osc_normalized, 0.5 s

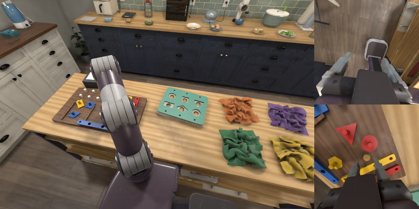R 336 -576 91, 6 -2 -100, -32 -95 0, 44. L 317 231 186, 0 0 -100, 0 -100 0, 94. Base. Head -78 51. Camera -43 -76 752, 13 -61 -78, -98 -21 0

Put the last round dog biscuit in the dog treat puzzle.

[0.006, 0.001, -0.139, -0.006, -0.001, 0.000, 0.06, -0.002, 0.001, 0.000, 0.000, 0.000, 0.000, -1.00, 0.000, 0.000, 0.000, 0.000, 0.000]
